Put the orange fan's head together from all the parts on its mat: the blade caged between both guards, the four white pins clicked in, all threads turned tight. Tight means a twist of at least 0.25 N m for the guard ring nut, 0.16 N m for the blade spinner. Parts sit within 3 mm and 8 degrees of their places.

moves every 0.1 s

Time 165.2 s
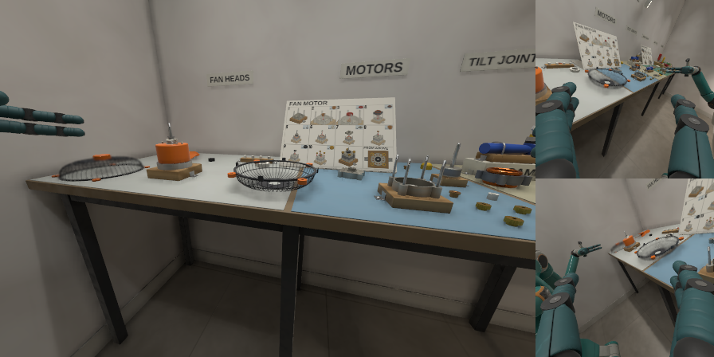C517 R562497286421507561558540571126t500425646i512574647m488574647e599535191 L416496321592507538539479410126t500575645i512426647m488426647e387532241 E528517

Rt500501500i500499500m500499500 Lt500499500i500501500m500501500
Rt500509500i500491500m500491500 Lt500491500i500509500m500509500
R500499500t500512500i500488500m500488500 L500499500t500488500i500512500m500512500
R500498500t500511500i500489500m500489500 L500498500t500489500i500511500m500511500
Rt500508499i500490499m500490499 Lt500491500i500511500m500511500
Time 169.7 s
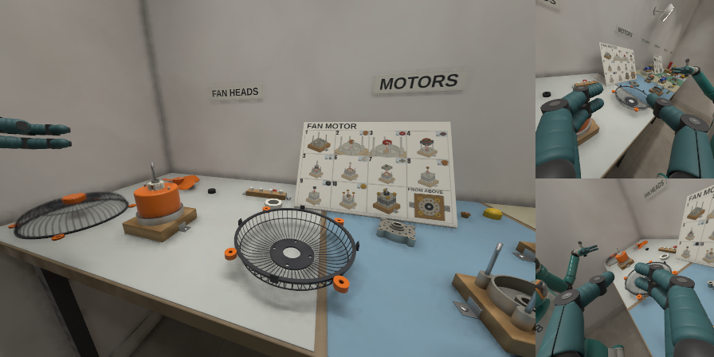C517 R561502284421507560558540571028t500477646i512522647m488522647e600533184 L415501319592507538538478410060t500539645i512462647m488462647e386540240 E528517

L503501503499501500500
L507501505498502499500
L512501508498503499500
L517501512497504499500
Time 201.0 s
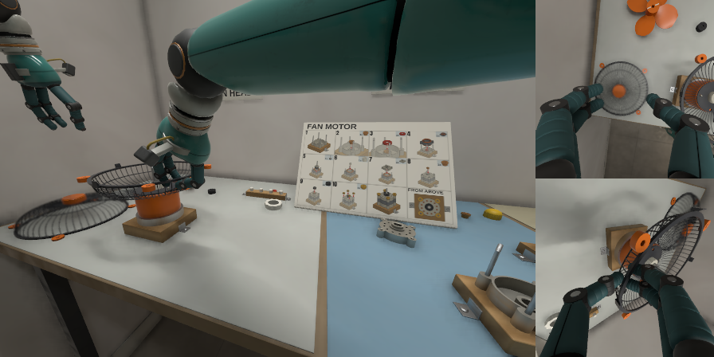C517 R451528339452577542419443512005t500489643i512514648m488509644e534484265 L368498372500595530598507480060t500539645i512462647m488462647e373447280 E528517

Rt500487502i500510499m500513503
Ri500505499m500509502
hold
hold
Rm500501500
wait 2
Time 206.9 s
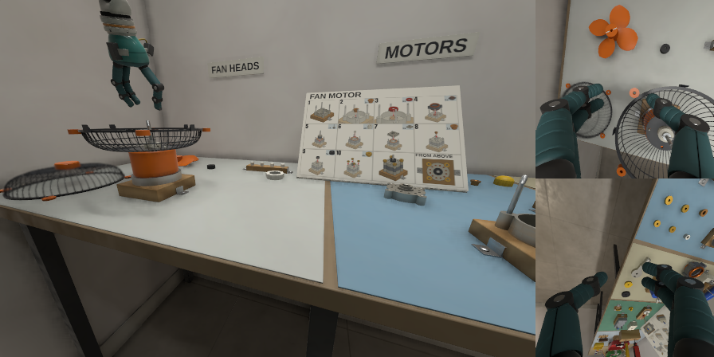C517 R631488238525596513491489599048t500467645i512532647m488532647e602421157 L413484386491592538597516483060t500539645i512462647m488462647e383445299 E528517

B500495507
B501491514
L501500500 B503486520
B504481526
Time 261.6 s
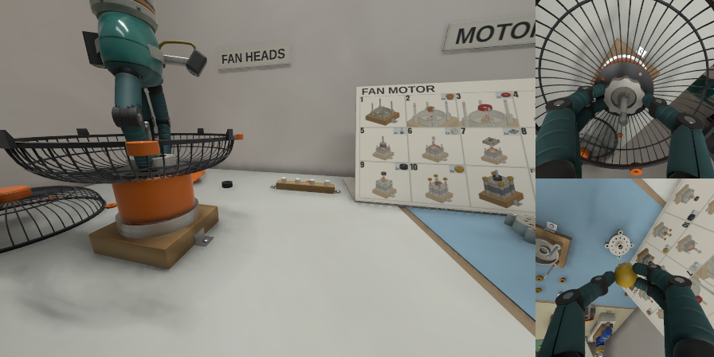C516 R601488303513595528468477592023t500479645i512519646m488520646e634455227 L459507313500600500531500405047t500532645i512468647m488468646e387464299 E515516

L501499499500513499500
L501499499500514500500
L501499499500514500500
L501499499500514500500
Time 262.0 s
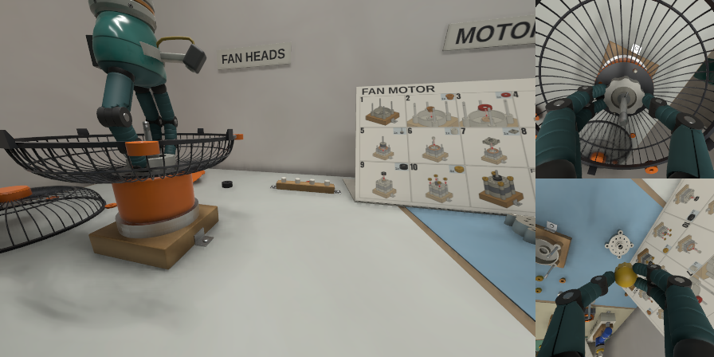C516 R601488303513595528468477592023t500479645i512519646m488520646e634455227 L459507313500600500511500401047t500532645i512468647m488468646e387465299 E515516

L501499499500514500500
L501499499500514500500
L501499499500514500500
L501499499500514500500
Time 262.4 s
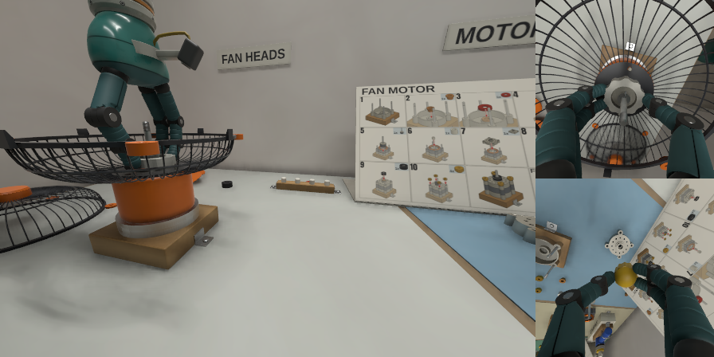C516 R601488303513595528468477592023t500479645i512519646m488520646e634455227 L459507313500600500491500400047t500532645i512468647m488468646e387466299 E515516

L501499499500514500500e500498500
L501499499500514500500
L501499499500514500500
L501499499499514500500
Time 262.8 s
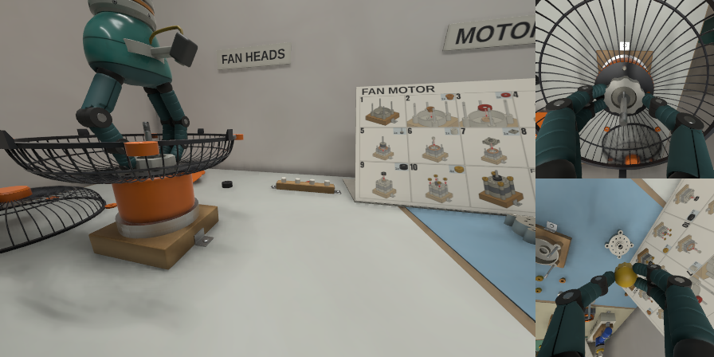C516 R601489303513595528468477592023t500479645i512519646m488520646e634455227 L459507313500600500471500404047t500532645i512468647m488468646e387465299 E515516

L500500500500499500500
hold
hold
hold
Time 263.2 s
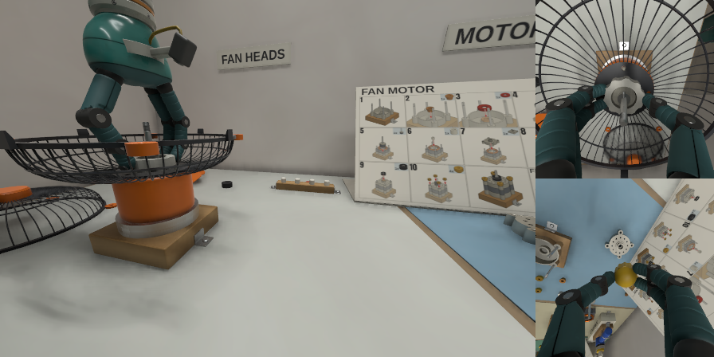C516 R601489303513595528468477592023t500479645i512519646m488520646e634455227 L459507314500600500471500404047t500532645i512468647m488468646e387466299 E515516

hold
L500500500500507500500
L500500500500514500500
L500500500500511500500
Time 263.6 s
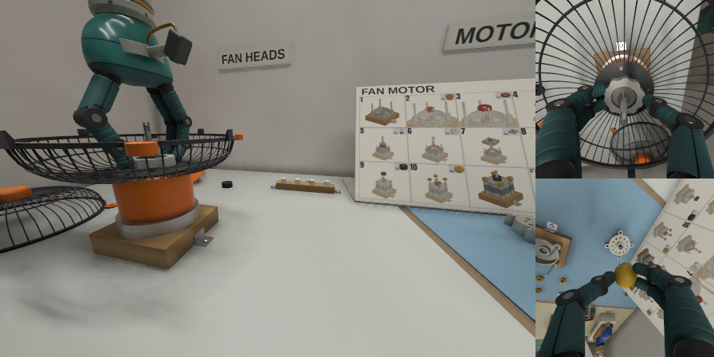C516 R601489303513595528468477592023t500479645i512519646m488520646e634455227 L459507314500600500460500408047t500532645i512468647m488469646e387466299 E515516

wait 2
Lt500488497i500511498m500511498
Lt500496499i500504499m500504499
Lt500501500i500499500m500499500
Lt500502500i500498500m500498500
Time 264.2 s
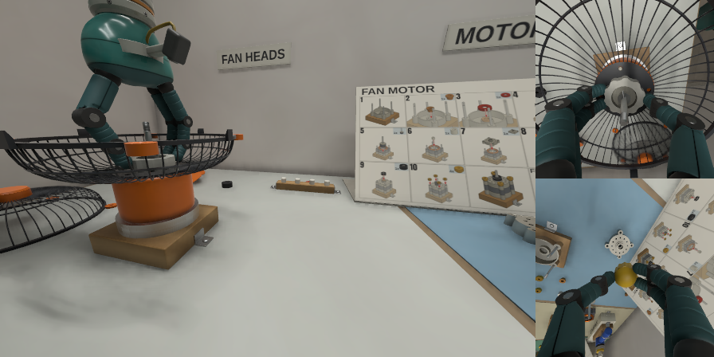C516 R601489303513595528468477592023t500479645i512519646m488520646e634455227 L459507314500600500459500409050t500534645i512467647m488468646e387466299 E515516

Lt500503500i500497500m500496500
Lt500504500i500496500m500496500
Lt500507500i500493500m500492500
Lm500494500
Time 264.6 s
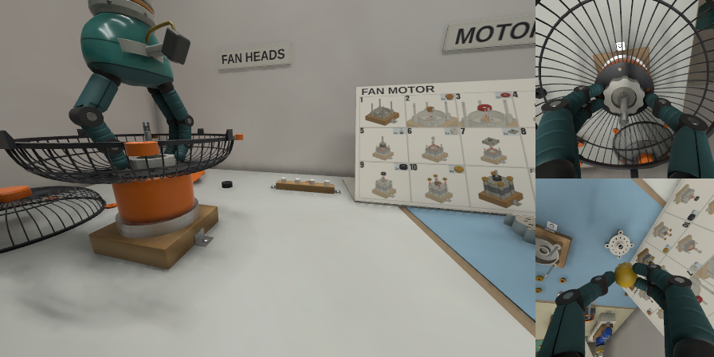C516 R601489303513595528468477592023t500479645i512519646m488520646e634455227 L459507314500600500458500409060t500539645i512462647m488462646e387466299 E515516

Lt500504500i500496500m500496500
hold
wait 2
L500489500t500499500i500501500m500501500
L500476500t500488499i500509499m500509499e502482500
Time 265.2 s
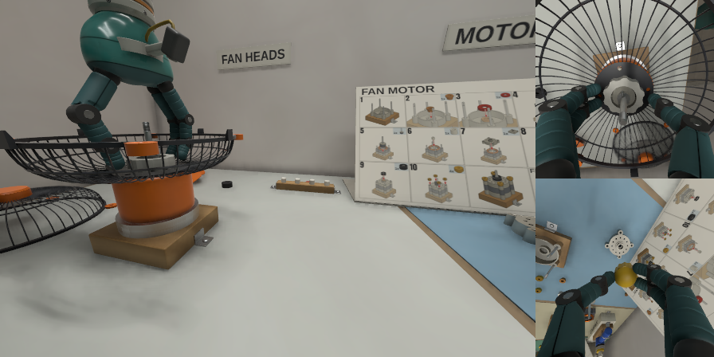C516 R601489303513595528468477592023t500479645i512519646m488520646e634455227 L459506313500600500458500409065t500542645i512460647m488460646e387465299 E515516

L500461500t500497500i500503500m500503500e504472500
L499453503501498500500t500488498i500509499m500509499e504468499
L493464517505486499500t500502500i500499500m500499500e498475493
L486480533509473498500i500499500
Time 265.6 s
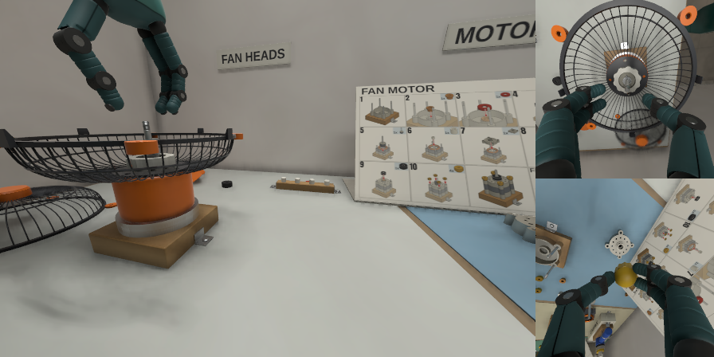C516 R601489303513595528468477592023t500479645i512519646m488520646e633455228 L457489317500600504466503406048t500532644i512467646m488467646e388453298 E515516

L483491541511466496500t500505501m500497501
L482497543511464495500
L482499545510464494500
L481500546509463493500
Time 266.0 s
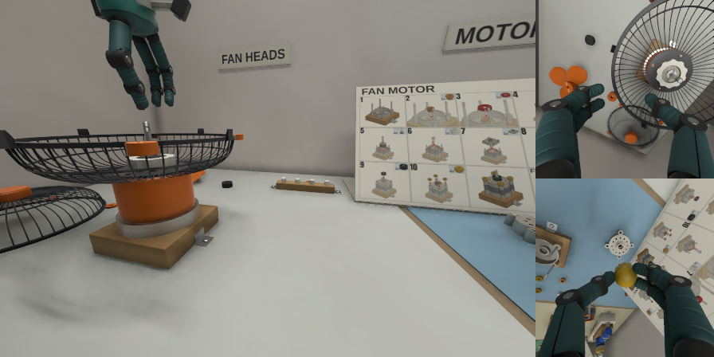C516 R601489303513595528468477592023t500479645i512519646m488520646e634455228 L450487335501598519518518403056t500537645i512464646m488464647e384453294 E515516

L481502546508463492500
L481504546506463492500
L482509547505463491500
L482515547504464491500
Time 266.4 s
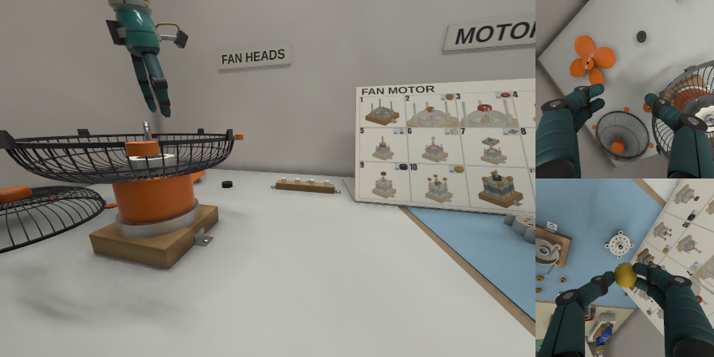C516 R601489303513595528468477592023t500479645i512519646m488520646e634455227 L441489355500596528568520430056t500537645i512464646m488464647e385455296 E515516

L482523547502464491500e508511510
L482530547500463491500e513514514
L482535548499463491500e518518518
L482538547499463492500e522518519
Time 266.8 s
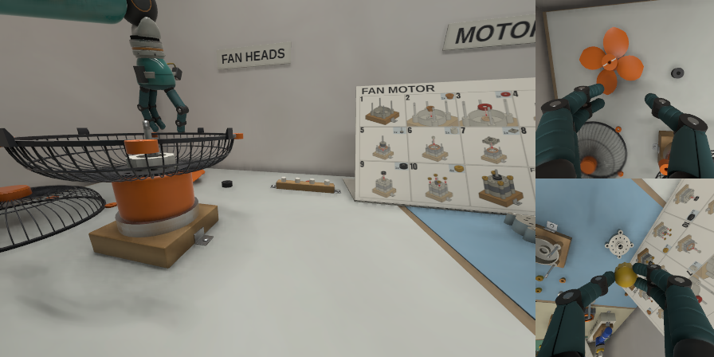C516 R601488303513595528468477592023t500479645i512519646m488520646e634455228 L433500376498596527597509476056t500537645i512464646m488464647e390461302 E515516

Rt500517494 L483544543498466493500
L486542538499471494500
L492537524500481497500
L497526512501491499500
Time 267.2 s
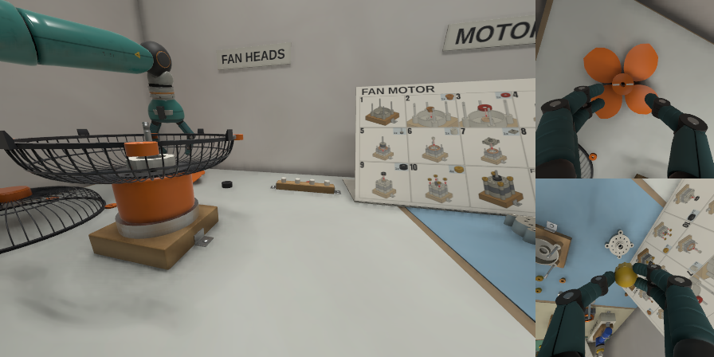C516 R601489303513595528468477592023t500479645i512519646m488520646e634455227 L427517391495597523598501518056t500537645i512464646m488464647e400469309 E515516

L499513504501497499500
hold
L501500500500500500500
hold
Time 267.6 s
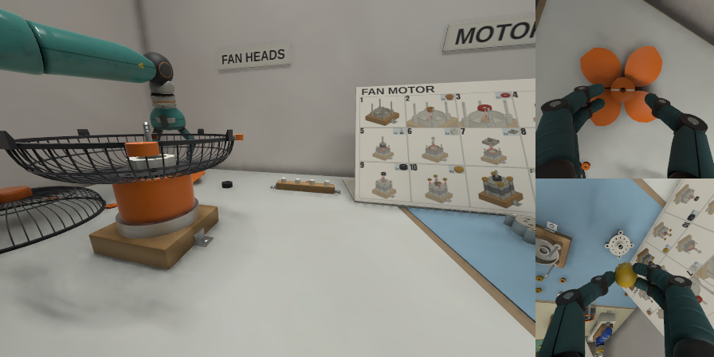C516 R601489303513595528468477592023t500479645i512519646m488520646e634455227 L426521392495597524598500521056t500537645i512464646m488464647e401471309 E515516

hold
hold
hold
L499508502500499500500
L498518503500497500500
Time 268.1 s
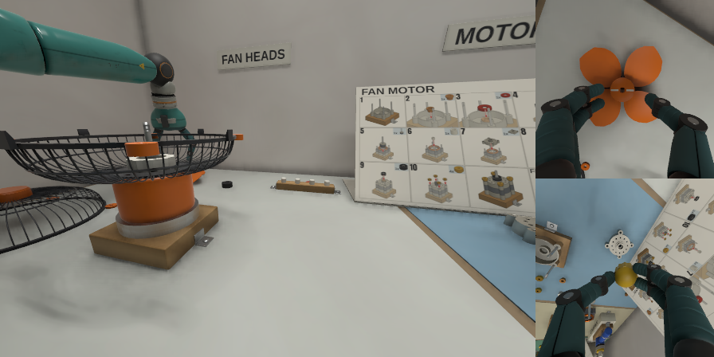C516 R601489303513595528468477592023t500479645i512519646m488520646e634455228 L426522392495597524598500521056t500537645i512464646m488464647e401471309 E515516

L498524503500497500500
L500523501
L500515500
hold
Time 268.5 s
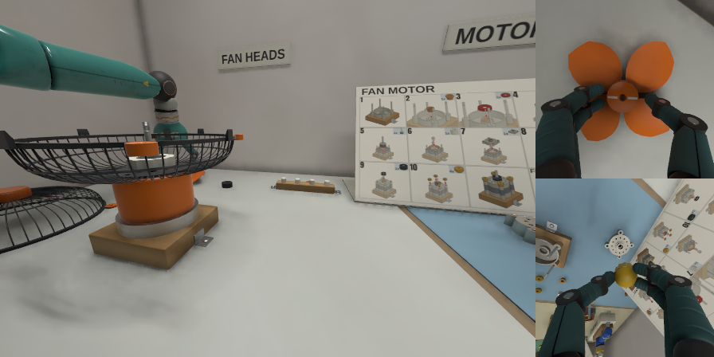C516 R601489303513595528468477592023t500479645i512519646m488520646e634455227 L426530393494597523597500524056t500537645i512464646m488464647e402475309 E515516

hold
hold
L500501500t500495500i500505500m500505500
hold
Lm500505500
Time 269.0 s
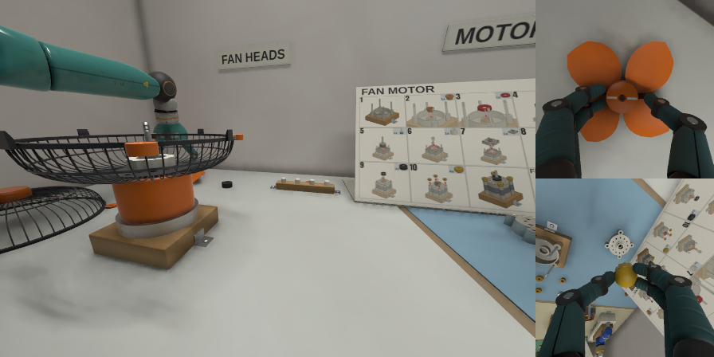C516 R601489303513595528468477592023t500479645i512519646m488520646e634455227 L426530393495597524597500524051t500535645i512467646m488467647e402475309 E515516

Lt500495500i500505500m500505500
Lt500495500i500505500m500505500
Lt500495500m500505500
Lt500495500i500505500m500499500
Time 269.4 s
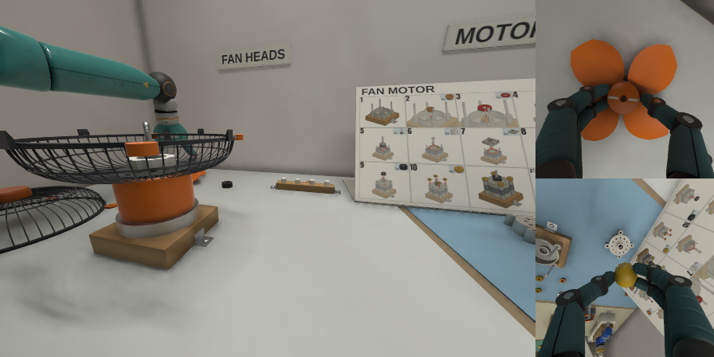C516 R601489303513595528468477592023t500479645i512519646m488520646e634455227 L426531393494597523597500524041t500530645i512471646m488471647e402475309 E515516

Lt500495500i500505500
Lt500501500
Lt500493498i500505499m500508499
Lt500485495i500511497m500515497
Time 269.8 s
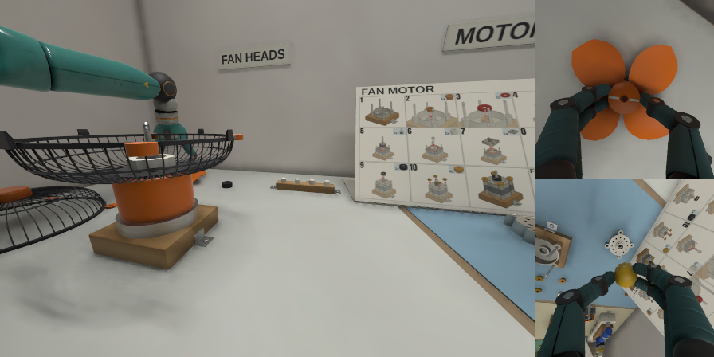C516 R601489303513595528468477592023t500479645i512519646m488520646e634455227 L426531393494597523597500524040t500529646i512473647m488470647e402475309 E515516

Lt500477492i500516495m500520495
Li500516495m500516495
Lt500484496i500513497m500512497
Lt500485496i500512497
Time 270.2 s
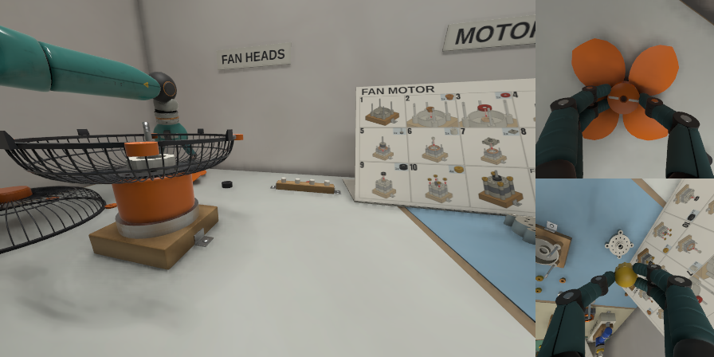C516 R601489303513595528468477592023t500479645i512519646m488520646e634455227 L426531393494597523597500524036t500526645i512474646m488474646e402475309 E515516

hold
hold
R497500490499500500500 L500485500
R494500479 L501469500
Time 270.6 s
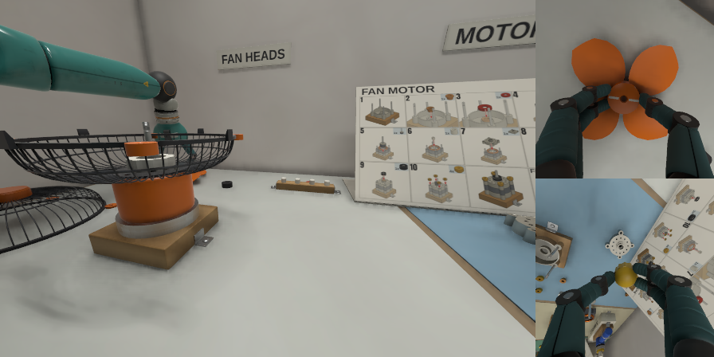C516 R600489301513595528468478592023t500479645i512519646m488520646e634455226 L426529393494597523597500524036t500527645i512474646m488474647e402474309 E515516

R492499468498500501500 L505453496500501500500t500484495i500513497
R490500463497500501500 L512447491500503500500
R491500468 L522447483500506499500t500482494i500515496m500514496
R494500478498500501500 L531453476499509499500t500479493i500516495m500516495
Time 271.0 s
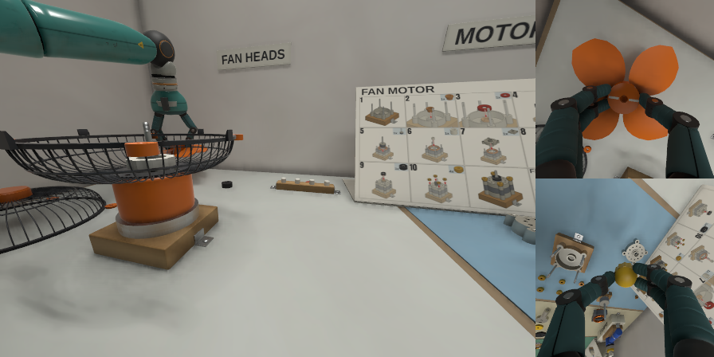C516 R597489288512596525468480593023t500479645i512519646m488520646e634450216 L431508389496597524598499519036t500527645i512474647m488474647e401465309 E515516

R497500489 L536457472499510499500t500478492i500517495m500517495
L539459471500510499500
L542464469500511499500
L544471466499512499500
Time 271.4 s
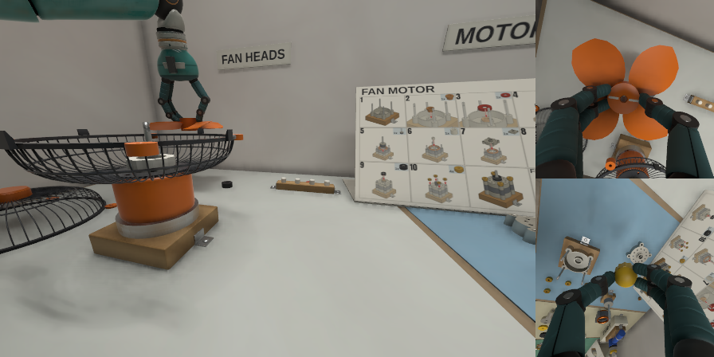C516 R596489285512596524468481593023t500479645i512519646m488520646e634448213 L448490377501597524600498504035t500526645i512474647m488474646e401459309 E515516

L547480464499513498500
L549487463500513498500
L550492462501513498500
L550494461501514499500
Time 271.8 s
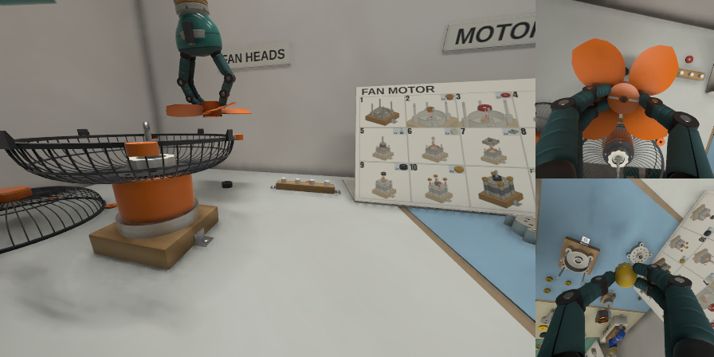C516 R596489285512596524468481593023t500479645i512519646m488520646e634448213 L469484361507597524599496485035t500526645i512474647m488474646e406457311 E515516

L550494461501514499500e520494508
L550494461501514498500e522487507
L550494462501514498500e524488507
L550494462501513498500
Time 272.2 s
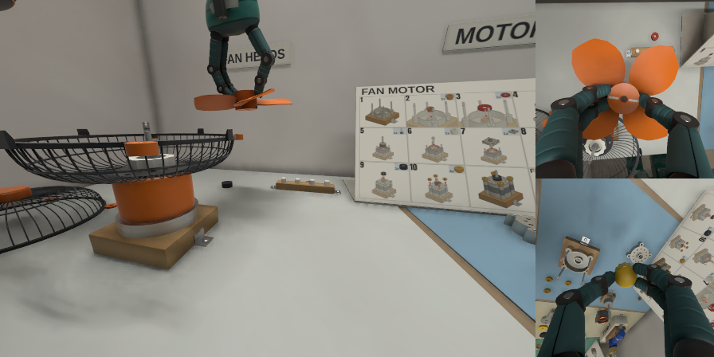C516 R596488285512596524468481593023t500479645i512519646m488520646e634448213 L491481344514596524593496465035t500526645i512474647m488474646e415453314 E515516

L550494461501513498500
L550495461502514498500
L548494463503513499500
L544495466502512499500
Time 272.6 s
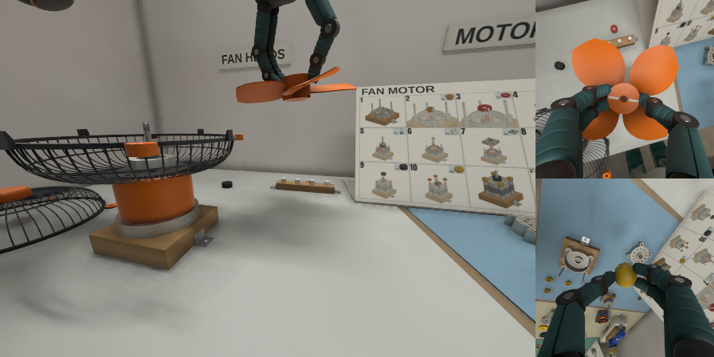C516 R596489285512596524468481593023t500479645i512519646m488520646e634448213 L512479328520595524585496447035t500526645i512474647m488474646e431451318 E515516

L534496474501509499500
L522497483501506499500
L510498492501503499500
hold
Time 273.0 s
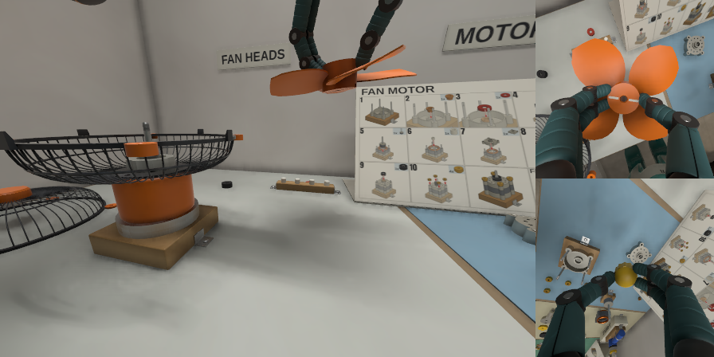C516 R596489285512596524468481593023t500479645i512519646m488520646e634448213 L523478320523594524579496439035t500526645i512474647m488474646e441450318 E515516

L500500500
hold
B500500501
B499500508
B498500520
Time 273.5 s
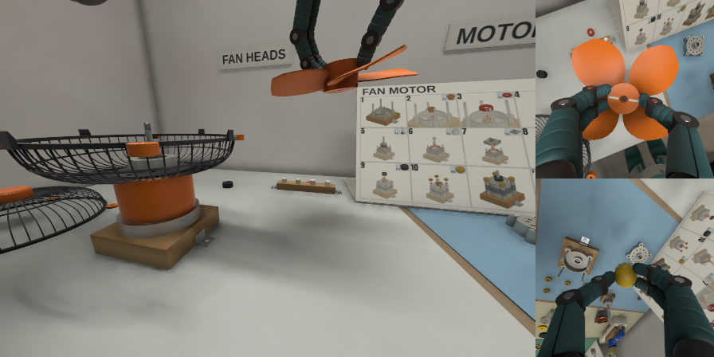C516 R596489285512596524468481593023t500479645i512519646m488520646e634448213 L523478320523594524579496439035t500526645i512474647m488474646e440450318 E515516

B498501535
B497501549
B496501560
B495501567
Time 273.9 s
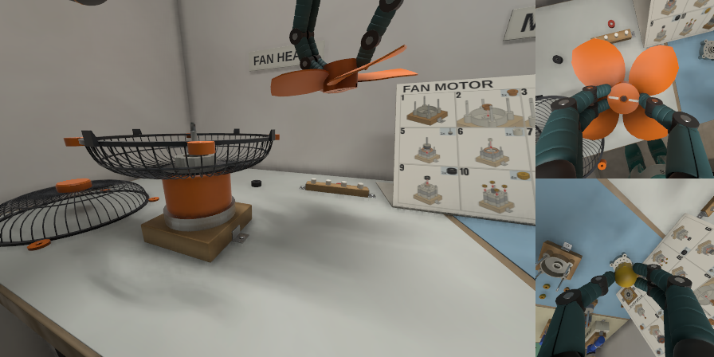C516 R596489285512596524468481593023t500479645i512519646m488520646e634448213 L523478320523594524579496439035t500526645i512474647m488474646e440450318 E515516

B494501572
B494501574
B494501573
B495501568
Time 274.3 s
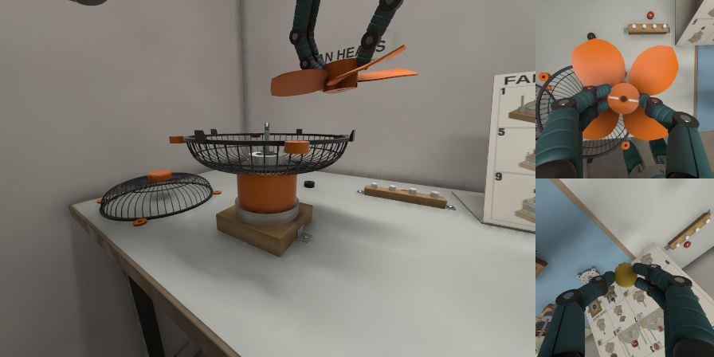C516 R596489285512596524468481593023t500479645i512519646m488520646e634448213 L523478320524594524579496439035t500526645i512474647m488474646e440450318 E515516

B496501559
B497501548
B497501536
B498500522
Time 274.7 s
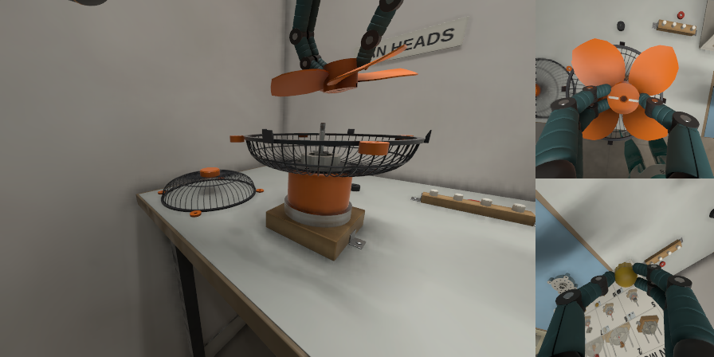C516 R596489285512596524468481593023t500479645i512519646m488520646e634448213 L523478320524594524579496439035t500526645i512474647m488474646e440450318 E515516

hold
hold
hold
hold
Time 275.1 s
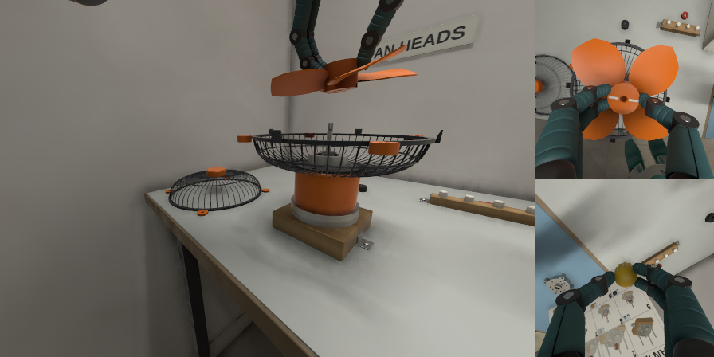C516 R596489285512596524468481593023t500479645i512519646m488520646e634448213 L523478320523594524579496439035t500526645i512474647m488474646e440450318 E515516

hold
hold
hold
L500508500498500504500
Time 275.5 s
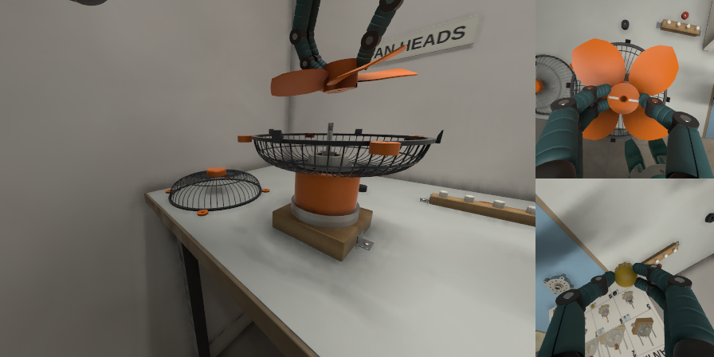C516 R596489285512596524468481593023t500479645i512519646m488520646e634448213 L523478320523594524579496439035t500526645i512474647m488474646e440450318 E515516

L499516500497499508500e508496499
L500518501496499508500e508492498
L500514501497500507500
L499509500498500504500
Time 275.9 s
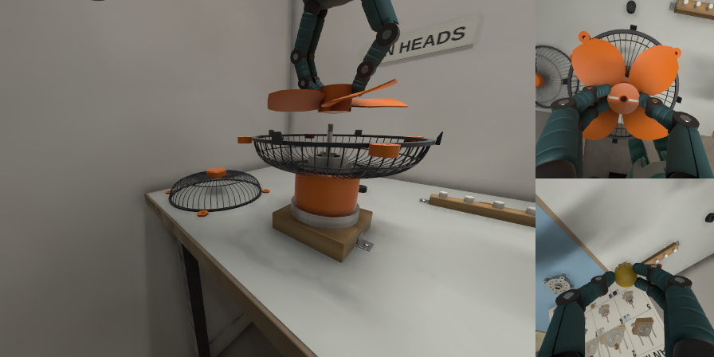C516 R596489285512596524468481593023t500479645i512519646m488520646e634448213 L522485320512597519579502439035t500526645i512474647m488474646e444449318 E515516

hold
Lt500479493i500518494
hold
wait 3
L500501500
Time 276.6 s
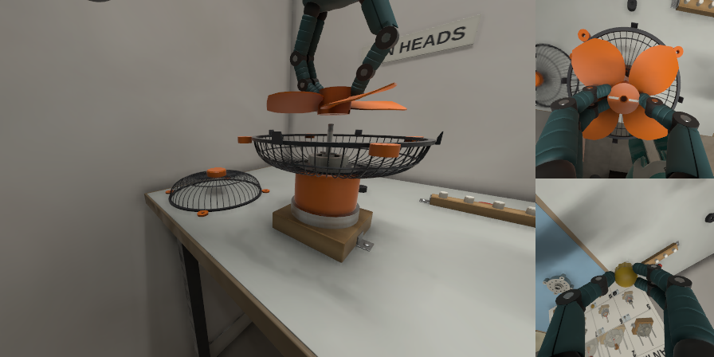C516 R596489285512596524468481593023t500479645i512519646m488520646e634448213 L522486320512598519580502440035t500526645i512474646m488474646e444449318 E515516

L500504500500501500500
L499506500500502500500
L499506500
L499505500
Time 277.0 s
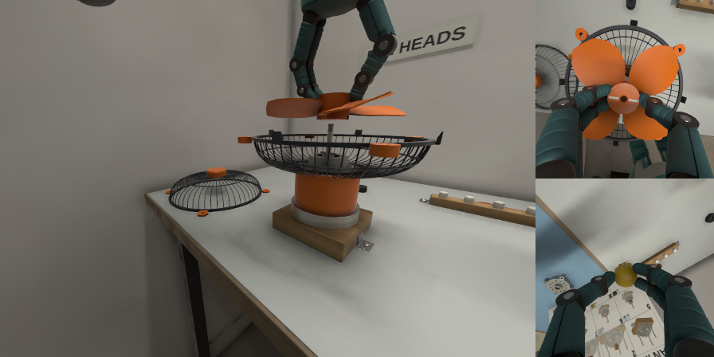C516 R596489285512596524468481593023t500479645i512519646m488520646e634448213 L522488320512598519579502438035t500526645i512474646m488474646e443451318 E515516

L500505500
L500506500
L500506500
L500505500
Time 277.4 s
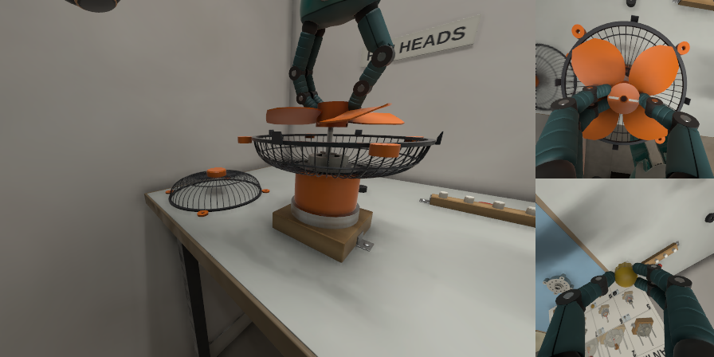C516 R596489285512596524468481593023t500479645i512519646m488520646e634448213 L522490320512598518579502438035t500526645i512474646m488474646e443452319 E515516

L500505500500501500500
L500506499
L500506499
L500506500
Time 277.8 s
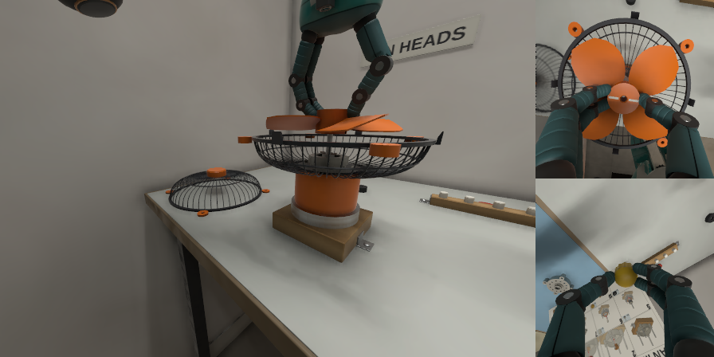C516 R596489285512596524468481593023t500479645i512519646m488520646e634448213 L522493320512598519578502438035t500526645i512474646m488474646e443453319 E515516

L500506500
L500506500
L500505499
L501505499
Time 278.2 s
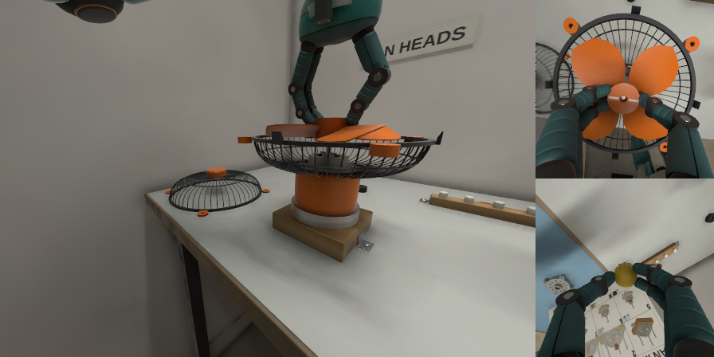C516 R596489285512596524468481593023t500479645i512519646m488520646e634448213 L522495320512598518578502438035t500526645i512474646m488474646e442455319 E515516

L501505500
L500506499
L500506499
L500506499
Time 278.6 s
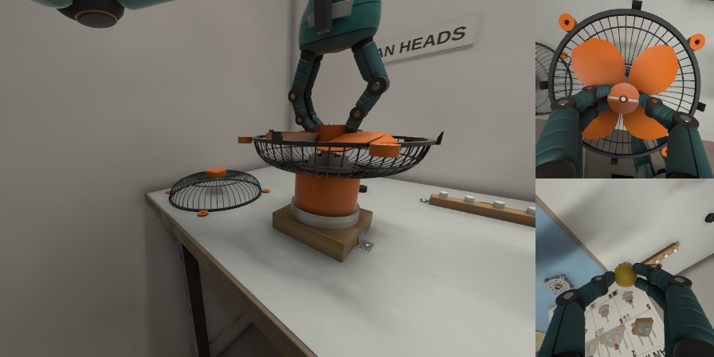C516 R596489285512596524468481593023t500479645i512519646m488520646e634448213 L522498320512598518578502438035t500526645i512474646m488474646e442456319 E515516

L501506499
L501505499
L500505499
hold
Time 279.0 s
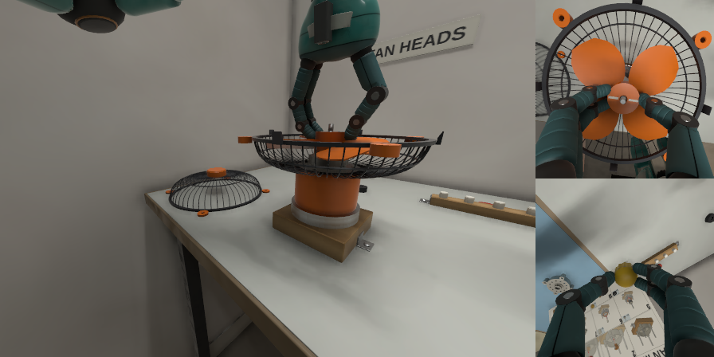C516 R596489285512596524468481593023t500479645i512519646m488520646e634448213 L522500320512598518578502438035t500526645i512474646m488474646e442457319 E515516

hold
hold
hold
hold
hold
hold
L500500500
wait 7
Lt500486496i500513496m500512497
Lt500496499i500504499m500504499
Lt500501500i500499500m500499500
Lt500502500i500498500m500498500
Lt500503500i500497500m500497500
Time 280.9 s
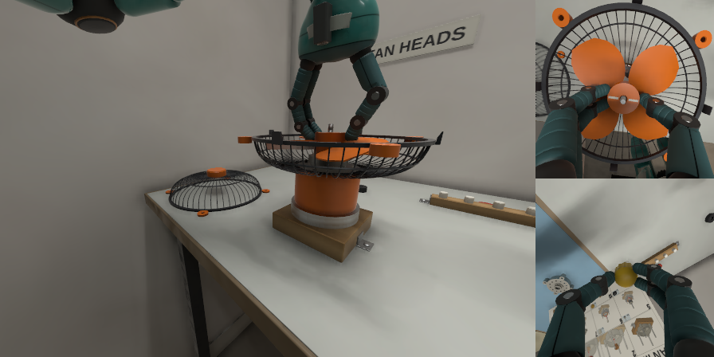C516 R596489285512596524468481593023t500479645i512519646m488520646e634448213 L522500320512598518578502438040t500528645i512472646m488471647e442457319 E515516

Lt500504500i500496500m500496500
Lt500508500i500492500m500492500
Lt500506500i500492500m500495500
Li500492500
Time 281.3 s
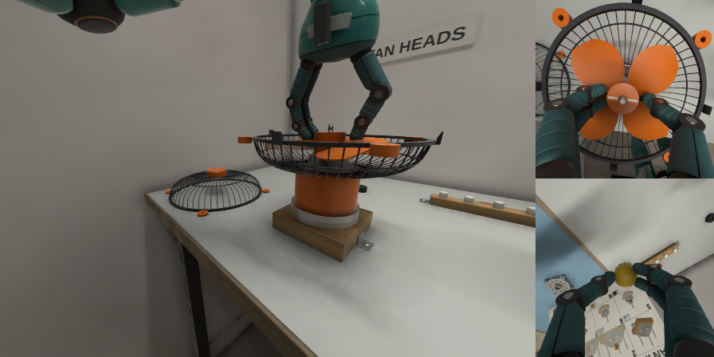C516 R596489285512596524468481593023t500479645i512519646m488520646e634448213 L522500320512598518578502438052t500535645i512466646m488465647e442457319 E515516

Lt500503500i500494500
hold
hold
hold
R499500501500499500500 L500499500i500499501
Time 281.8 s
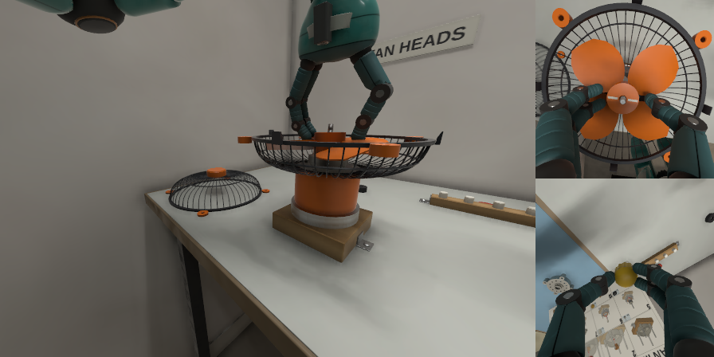C516 R596489285512596524468481593023t500479645i512519646m488520646e634448213 L522500320512598518578502438056t500537645i512462646m488465647e442457319 E515516

R493500503499492499500 L500494500
R486500506498484497500 L500488500t500499500m500501500
R478499511497474495500 L500478500t500493499i500506499m500505499
R471499514496466493500 L495472502t500499500i500503500m500499500
